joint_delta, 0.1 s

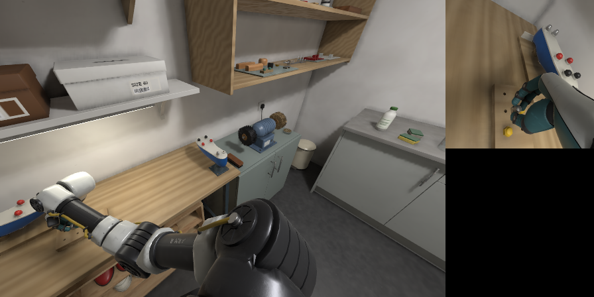R joints 46 -4 61 15 -74 -29, 661 -143 949, 1 0 -100, 86 51 1, 9, tips 15 35 124, 24 61 125, 6 59 124, -9 40 59, -21 39 54. Torso joints 417. Base. Camera 30 -83 1535, 31 -74 -60, -92 -39 1

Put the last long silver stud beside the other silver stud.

R491536568523443518491t501511496i499494498m500496498r500500499l500500499 B500500500
